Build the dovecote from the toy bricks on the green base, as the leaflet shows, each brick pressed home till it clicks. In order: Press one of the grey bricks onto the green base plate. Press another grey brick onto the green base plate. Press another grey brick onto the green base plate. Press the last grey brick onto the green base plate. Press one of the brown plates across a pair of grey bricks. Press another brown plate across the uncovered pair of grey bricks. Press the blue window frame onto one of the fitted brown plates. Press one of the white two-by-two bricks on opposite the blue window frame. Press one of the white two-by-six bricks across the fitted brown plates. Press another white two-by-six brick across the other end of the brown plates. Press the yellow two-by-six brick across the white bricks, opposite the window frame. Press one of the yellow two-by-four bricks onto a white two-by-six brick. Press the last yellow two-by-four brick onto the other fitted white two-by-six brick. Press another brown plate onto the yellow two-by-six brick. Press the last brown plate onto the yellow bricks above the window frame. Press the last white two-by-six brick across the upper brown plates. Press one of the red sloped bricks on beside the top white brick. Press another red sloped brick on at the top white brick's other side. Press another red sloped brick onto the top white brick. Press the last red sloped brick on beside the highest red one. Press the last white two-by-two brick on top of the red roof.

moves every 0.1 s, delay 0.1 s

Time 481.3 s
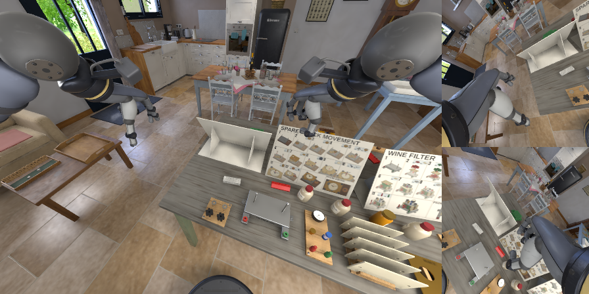C544 R551561330500600500486500599026t516518607i516576607m507543574r490540566l479539559e626533272 L449561329500600500487500401096t516511623i521397625m506399626r490460566l479461559e377546279 E500543

Lm500495499
Li501496499
L504506502t500493501i501505500m500507500
L514518507t500485501i501510500m500512500
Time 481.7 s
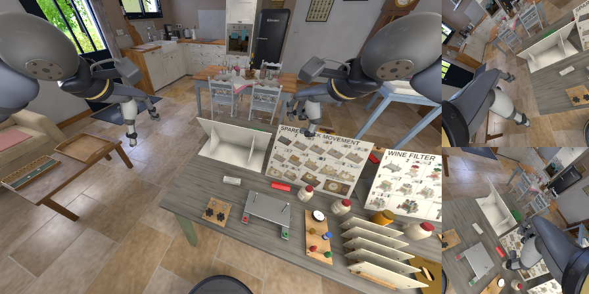C544 R551561330500600500486500599026t516518607i516576607m507543574r490540566l479539559e626533272 L450561330500600500487500401096t515510624i523398625m506396625r490460566l479461559e377546280 E500543

L523531513500501500500t500485501i500512500m500511500
L530540517t500488500i500510500m500512500
L533545519500501500500t500488500i500511500m500512500
L534546519500501500500t500487500i500512500m500512500
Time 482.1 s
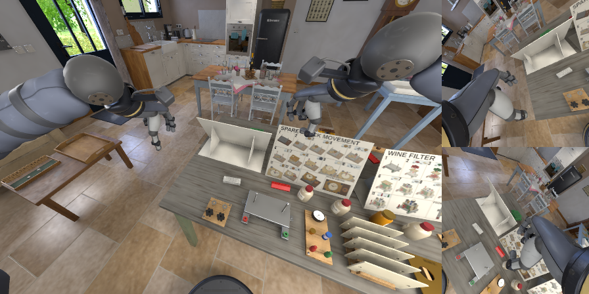C544 R551561330500600500486500599026t516518607i516576607m507543574r490540566l479539559e626533272 L460575335499600500486500401069t515494625i524411626m506410626r490460566l479461559e382550286 E500543

L534547519t500495500i500511500m500512500
L534547518501501499500t500497500i500505500m500505500e524518521
L533547518501501499500t500498500i500503500m500505500e525521519
L533546519501501500500e528523519
